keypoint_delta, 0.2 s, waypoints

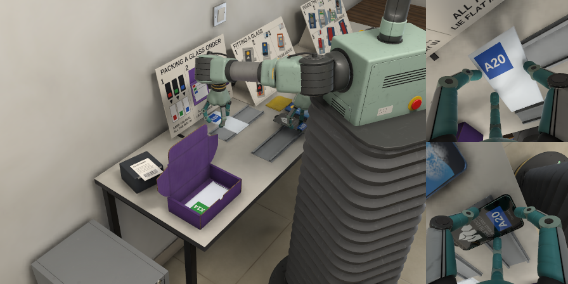R 364 1080 1583, 0 100 0, -14 0 -99, 73, tips 0 -44 146, 38 21 146, -40 24 146. L 21 1067 1593, 0 100 0, 61 0 79, 73, tips 0 60 146, 29 -23 146, -29 -23 146. Base. Camera 1134, 0 60 80, 100 0 0

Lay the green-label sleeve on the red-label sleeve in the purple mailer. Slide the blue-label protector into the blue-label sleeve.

R500500500498500486502500515t500507499i490495498m512492498 L500499500492500487510500511t500481500i492511497m508511497 B500500500
